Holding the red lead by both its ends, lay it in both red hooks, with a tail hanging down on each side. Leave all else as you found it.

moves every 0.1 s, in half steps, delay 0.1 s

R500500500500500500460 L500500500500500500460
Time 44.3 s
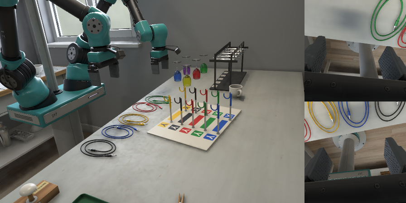C522 R449564463500600501450500413094 L503585559500600500450500414094

R502504501500502500460 L499502494500502500460
R503508505500504500460 L500506484500506500460
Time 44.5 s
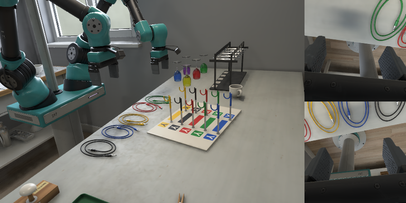C522 R449564463500600501449500414080 L503585559500600499449500414094

R507518514500506500460 L500512469500510500500
R510528519500510500500 L498516452500516500500
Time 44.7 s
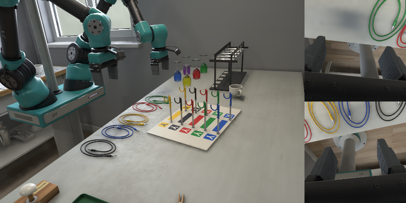C522 R450566464500600500447500415062 L503586556500600500446500416094

R515538525500514500500 L498522433500522500500
R517546532500516500500 L498528418500528500460
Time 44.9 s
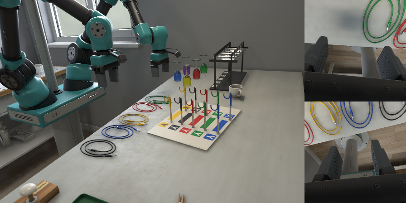C522 R452570467500600500443500418044 L503588549500600500439500420079

R518550535500518500500 L495532411500530500461
R521552535500520500500 L495532408500530500500
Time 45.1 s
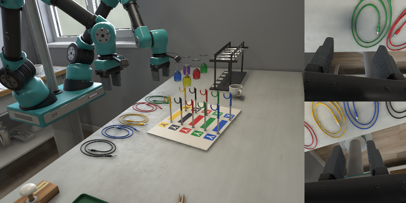C522 R454575470499600500438500422040 L502592539500600500431500428061

R522552536498520499500 L496532407500532500500
R519552536498520499500 L496534407500532500500
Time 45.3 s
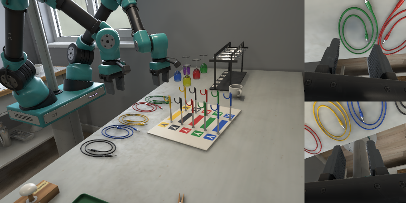C522 R456581474499600500432499427040 L502595529500600500422500437043

R516546531501516498500 L496538414500526500500
R515538525501514498500 L498546418500522500500
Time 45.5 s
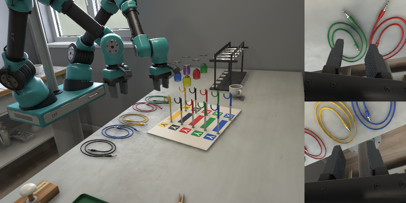C522 R458586478500600500427500432040 L501599519500600501416500445040

R510526519500510500500 L498548433498516499500
R505516512500506500500 L499546448497510500500
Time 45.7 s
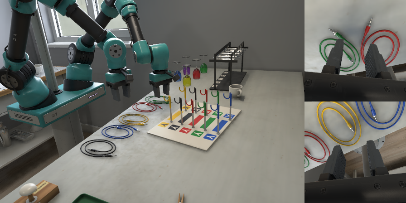C522 R459589480500600500424500435040 L501605511500600501413500451040

R503510505 L499538463499506502500
R502504501 L499528479500502500500
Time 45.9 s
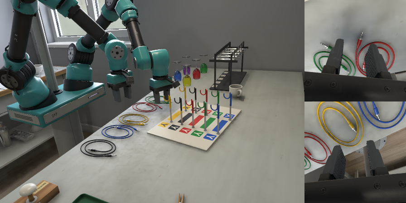C522 R459590481500600500423500436040 L501608507500600500412500453040

L499516489
hold
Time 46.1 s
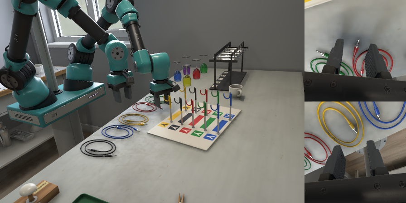C522 R460591481500600500424500436040 L501611506500600500412500453040

hold
L499500502500500500476
L500504500
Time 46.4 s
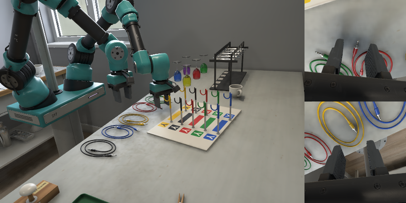C522 R460591481500600500424500436040 L501611505500600500412500453040

L501506496
L502510494
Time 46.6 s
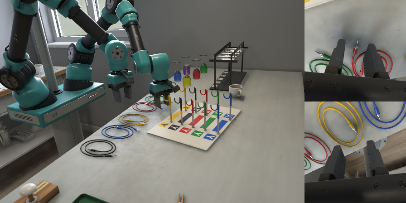C522 R460591481500600500424500436040 L501611505500600500412500453031

L502510494
L501510496
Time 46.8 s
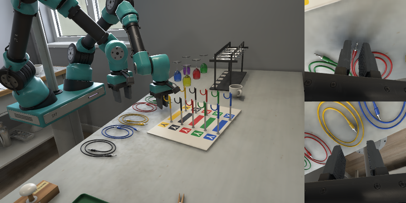C522 R460591481500600500424500436040 L501613505500600500412500453016

L501510496
L501510498
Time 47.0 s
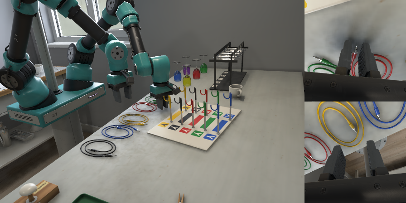C522 R460591481500600500424500436040 L501614504500600500412500453016

L500510500
L499512502
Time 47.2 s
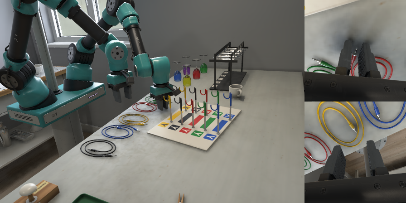C522 R460591481500600500424500436040 L501615504500600500412500453016

L500512500
L500512500
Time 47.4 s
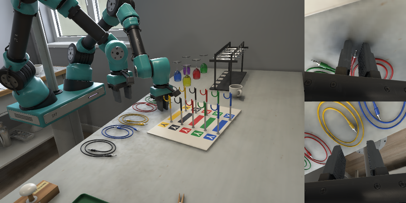C522 R460591481500600500424500436040 L501616504500600500412500453016

L500500500
hold
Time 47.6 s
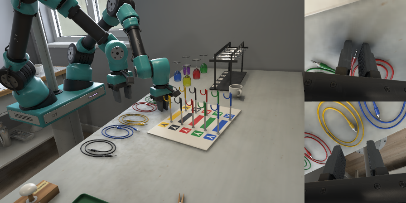C522 R460591481500600500424500436040 L501616504500600500412500453016

hold
hold
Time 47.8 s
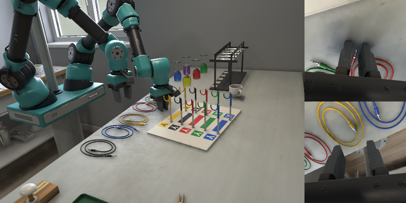C522 R460591481500600500424500436040 L501616504500600500412500453016

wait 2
L495500509
L492498516500500500484
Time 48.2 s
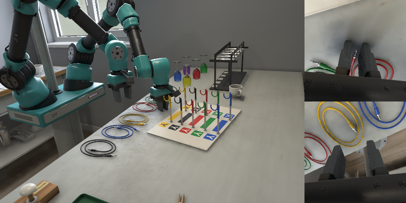C522 R460591481500600500424500436040 L501616504500600500412500453016

L493500515
hold
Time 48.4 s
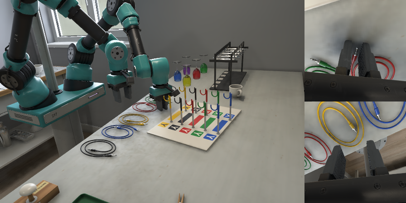C522 R460591481500600500424500436040 L500616506500600500412500453014

hold
R502500504 L500498500
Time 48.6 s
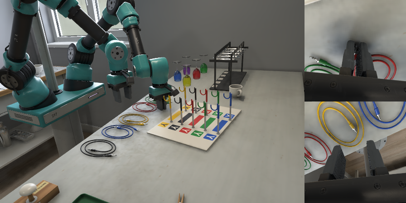C522 R460591481500600500424500436040 L500616506500600500412500453008

R510504519 L509484502498494499500
R522510539 L516464506497488497500
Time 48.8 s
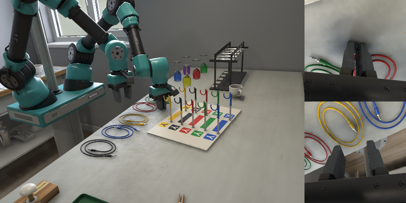C522 R460591482500600500424500436040 L500615506500600500412500453008

R535518565 L530442511495480496500
R544524582 L540430515495472496500
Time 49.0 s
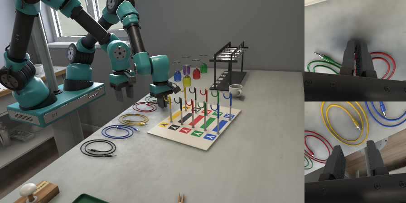C522 R463592487500600500424500436040 L502610507501600499415500448008

R548526586 L558426521495468496500
R547530585 L572430526494468495500
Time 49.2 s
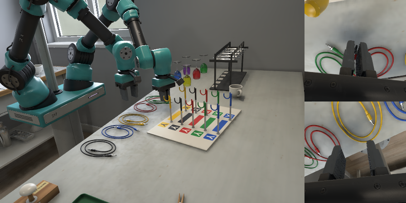C522 R468595496500600500424499436040 L507602509503600497421500438008

R544530582 L580436529494466495500
R542532581 L584436533494464495500
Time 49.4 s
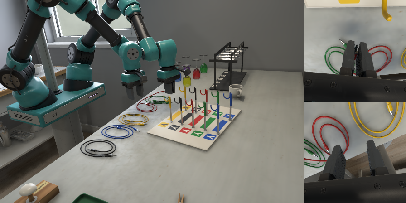C522 R472597503500600500424499436040 L513597511504600495427500432008

R540538571 L581442530495466493500
R535546565 L580444532494468492500
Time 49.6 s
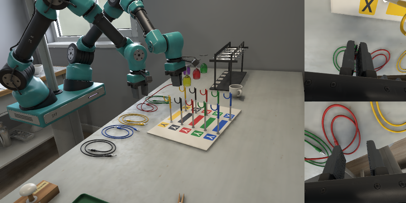C522 R477601512500600500423499436040 L523589515507600494437499422008

R524548543 L565456525494474495500
R514540524 L546470517497480497500
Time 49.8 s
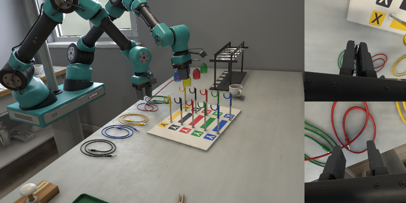C522 R481606519499600500424499436040 L531583518510599492448499415008

R507526511 L522486508
L507494504
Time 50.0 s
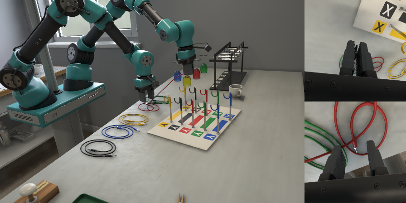C522 R482611522500600500424499436040 L537579521512599492455498411008

hold
L500500500
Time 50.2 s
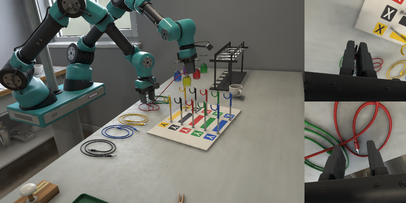C522 R483611522500600500424500436040 L538579521512599492455498411008

R497500500500500500476
R496502502 L500500500498498499500
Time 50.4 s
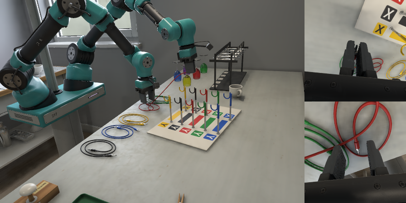C522 R483611522500600500424500436040 L538579521512599492455498411008

R495504503
R493506502 L500500500500500500500
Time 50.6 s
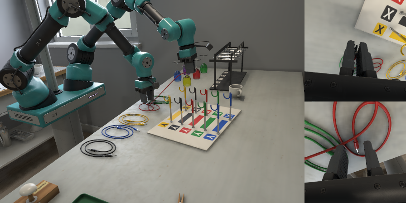C522 R482611523500600500423500436027 L538579521512599492456498410008

R493508502
R494510501
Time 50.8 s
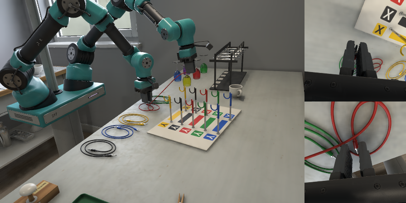C522 R481612523500600500424500436016 L538579521512599492456498410008

R498510499
R500510497
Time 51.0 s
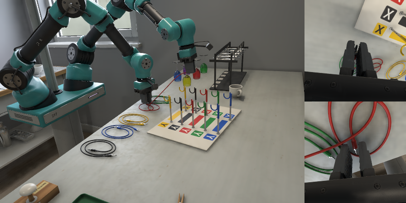C522 R481613523500600500424500435016 L538579521512599492456498410008

R500508497
R498506493500498500500
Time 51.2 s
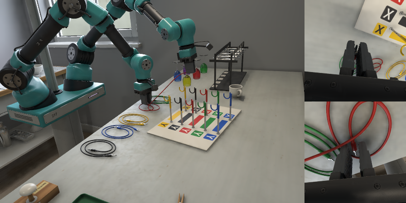C522 R481615523500600500424500436016 L538579521512599492456498410008

R498502490500496500500
R496500489500496500500
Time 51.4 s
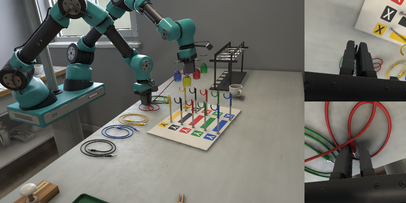C522 R481615522500600500424499435016 L538579521512599492456498410008

R496500489500496500500
R495500491500494500500
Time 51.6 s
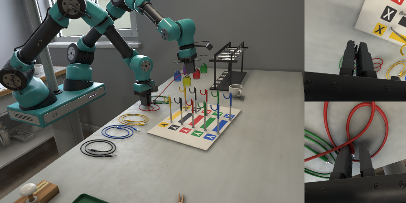C522 R480615521500600500425500434016 L538579521512599492456498410008

R495502491
R497506495500498500500
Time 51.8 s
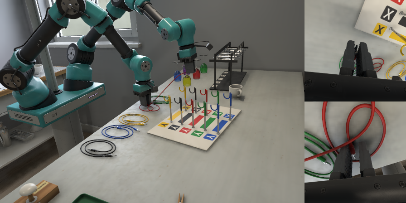C522 R480615520500600500426500432016 L538579521512599492456498410008

R498510499
R500512500
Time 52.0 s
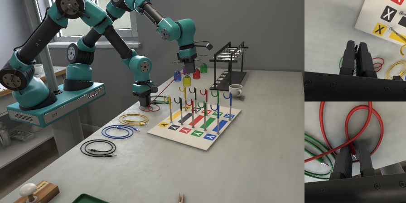C522 R479616519500600500427500432016 L538579521512599492456498410008

R500500500
hold
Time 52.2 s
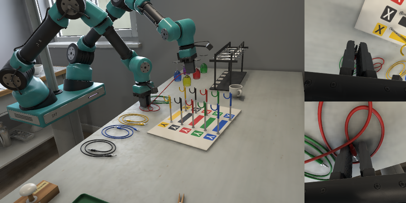C522 R479616519500600500427500432016 L538579521512599492456498410008

hold
hold
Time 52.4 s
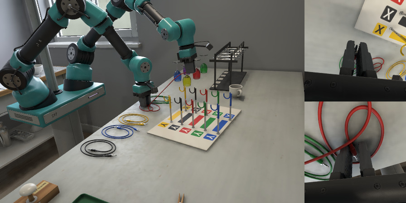C522 R479616519500600500427500432016 L538579521512599492456498410008

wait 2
R500500500500500500492
R500500500500500500492
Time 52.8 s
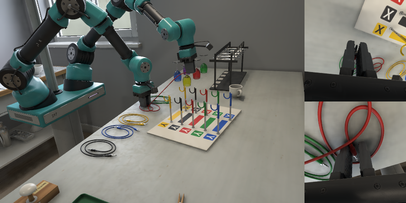C522 R479616519500600500427500432016 L538579521512599492456498410008

R500500500500500500488
hold
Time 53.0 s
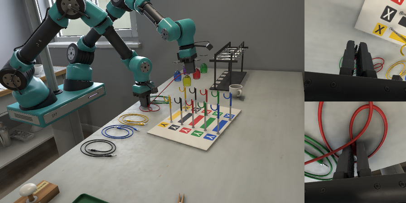C522 R479616519500600500427500432008 L538579521512599492456498410008

hold
hold
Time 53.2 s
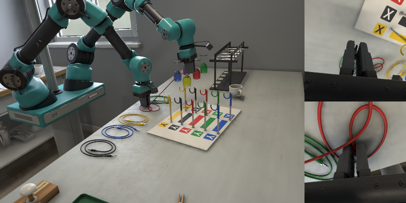C522 R479616519500600500427500432008 L538579521512599492456498410008

hold
R501490498500496500500 L500496503500496500500
R500474497498492499500 L499490507497492500500
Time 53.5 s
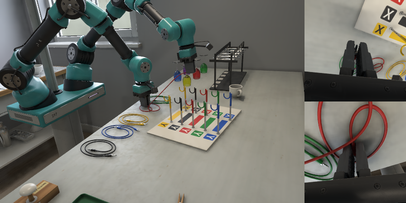C522 R479615519500600500428500431008 L538579521513599492457498410008

R498448493497486497500 L497478516496484499500
R499424489495480496500 L498466524494474501500
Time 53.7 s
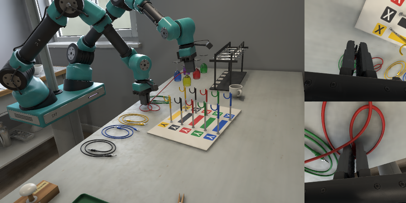C522 R479610518501600499431500427008 L537577523513599491462497408008

R494410479493476496500 L497460529494470501500
R488408467493472496500 L497462529494470501500
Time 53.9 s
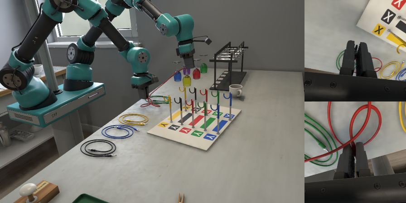C522 R479600516503600496438499421008 L537572526514599490473494404008

R481412454493470496500 L497462526494470501500
R477416443493470496500 L497464526494472501500
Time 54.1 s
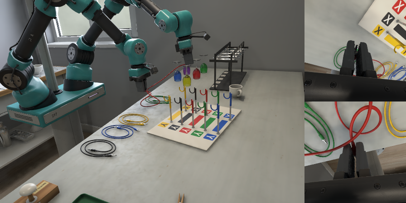C522 R477590512505600494448498415008 L537568529515598490484492402008

R474418437493470496500 L497466526494474501500
R472422436493470496500 L498466524494474501500
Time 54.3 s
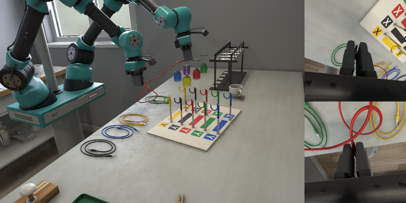C522 R475583506507600493455497411008 L537565531516598489492490401008

R469428428493470496500 L498468524494474501500
R468442422493472496500 L498470522496476499500
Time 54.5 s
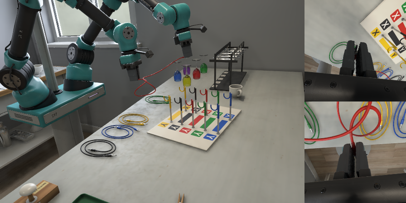C522 R470573497510599491469494405008 L536561534517598488504487401008

R465454417493472496500 L498472519496478499500
R461458409494472495500 L498472519496480499500
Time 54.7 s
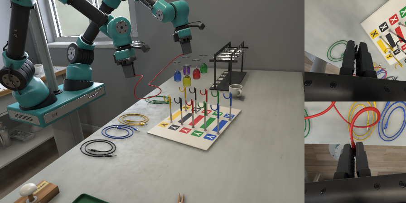C522 R466568488513599490479492402008 L536557537518598488513486402008

R463464410494474495500 L499476520496480502500
R460462407493474496500 L499474520496480502500
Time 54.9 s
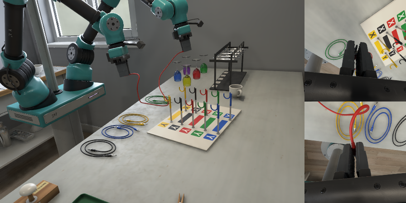C522 R462564478516598489489491401008 L536555539519597488520484403008

R461464411494476498500 L499476517497480500500
R463466416494476498500 L496476517496482499500
